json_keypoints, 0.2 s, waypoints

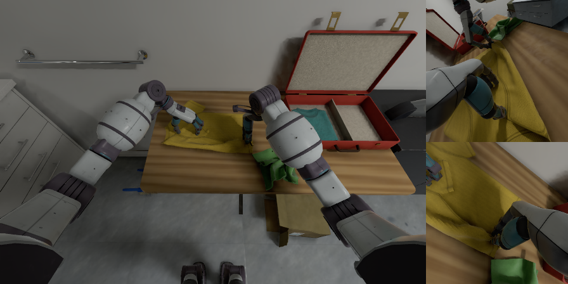R 593 -158 38, -44 2 -90, 90 -4 -44, 0, tips 21 48 154, 31 65 155, 6 61 154. L 645 125 28, -1 0 -100, 1 100 0, 69, tips 21 -13 154, 30 -103 155, 6 -103 155. Base. Head 0 56. Camera 111 0 728, 56 0 -83, 0 -100 0
{"right": {"points": [646.2, -160.6, 145.4, 584.3, -157.7, 42.1, 602.2, -158.6, 33.3], "thumb": [21.3, 47.7, 153.7], "index": [30.6, 65.2, 155.4], "middle": [6.4, 60.7, 154.0]}, "left": {"points": [645.9, 124.2, 147.5, 645.7, 169.3, 27.7, 645.0, 80.1, 27.3], "thumb": [21.4, -13.3, 153.6], "index": [29.9, -102.9, 154.7], "middle": [5.8, -103.0, 154.7]}, "base": [0.0, 0.0, 0.000], "head": [0.001, 0.980]}

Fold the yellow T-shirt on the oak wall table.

{"right": {"points": [645.6, -160.8, 145.6, 584.1, -157.9, 42.2, 602.0, -158.8, 33.4], "thumb": [25.7, 84.7, 136.8], "index": [28.3, 39.7, 143.4], "middle": [6.8, 50.5, 148.0]}, "left": {"points": [644.8, 124.7, 147.7, 644.4, 169.7, 27.9, 644.1, 80.6, 27.5], "thumb": [21.5, -13.6, 153.6], "index": [29.8, -102.3, 154.7], "middle": [5.8, -102.7, 154.6]}, "base": [0.0, -0.2, 0.000]}
